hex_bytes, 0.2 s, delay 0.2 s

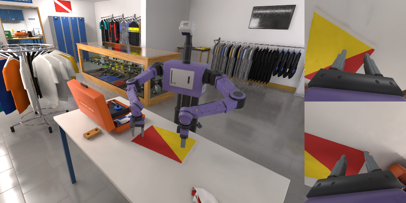R -83 686 971, 3 100 0, -100 3 4, 54. L 212 683 886, 2 100 4, -21 4 -98, 53. Base. Camera 776, 1 41 91, 100 -2 0

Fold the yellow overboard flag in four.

84970A8137F280B8D06E28026C58177E07D962D6EF800800800
